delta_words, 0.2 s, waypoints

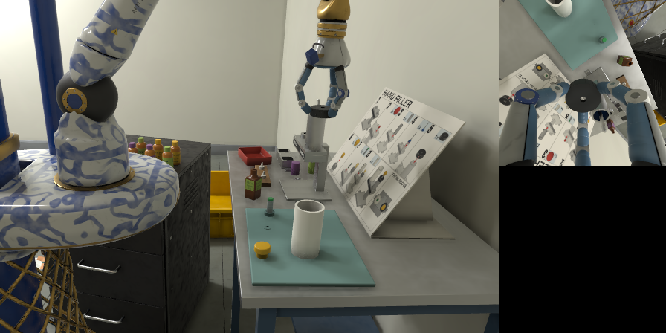R 170 175 858, 0 100 1, -47 -1 88, 48, tips 0 -31 146, 28 16 146, -28 16 146. Base. Camera 1234, 2 35 94, 100 -5 0

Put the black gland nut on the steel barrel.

R right 3 up 36 away 37 ccw 25 close 15t500512496i484490494m515491494 B500500500
